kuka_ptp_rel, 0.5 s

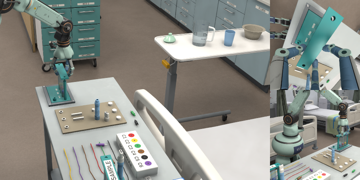R joints -14 20 99 1 51 24, 468 133 140, 1 6 -100, 98 -18 0, 47, tips 0 -34 147, 26 15 146, -26 16 146. Torso joints 270. Base. Camera -128 -1489 1018, 46 74 -49, 86 -51 5

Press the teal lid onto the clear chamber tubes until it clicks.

PTP_REL {A1 0.08, A2 0.90, A3 0.65, A4 0.06, A5 -1.54, A6 -0.16}
GRIP(51.9)
SET_thumb({thumb_x 0.0, thumb_y -10.9, thumb_z 1.9})
SET_index({index_x 3.5, index_y 6.1, index_z 1.0})
SET_middle({middle_x -3.3, middle_y 6.2, middle_z 1.0})
